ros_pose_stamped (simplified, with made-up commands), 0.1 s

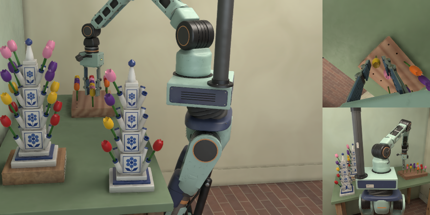R 527 -277 122, 0 0 -100, 99 -15 0, 42. Base. Camera -147 1579 643, 17 -94 -29, -98 -19 3
pose: {position: {x: 0.5269, y: -0.2769, z: 0.1221}, orientation: {x: -0.758, y: -0.652, z: -0.001, w: 0.000}}
gripper: {position: 0.0417}
base: {forward: 0.0000, left: 0.0000, turn_left: 0.000}

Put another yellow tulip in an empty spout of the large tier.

pose: {position: {x: 0.5269, y: -0.2769, z: 0.1220}, orientation: {x: -0.758, y: -0.652, z: -0.001, w: 0.000}}
gripper: {position: 0.0017}
